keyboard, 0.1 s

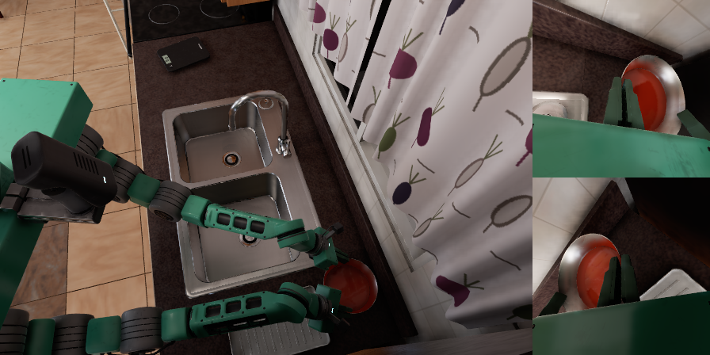R 239 1030 125, 73 68 -1, -27 27 -93, 4. L 249 1030 277, 75 65 -12, 8 -27 -96, 3. Base. Camera 2057, 0 88 48, 100 0 0

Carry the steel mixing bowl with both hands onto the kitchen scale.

R> a18 r2 w2 x4 L> a18 r1 w2 x3
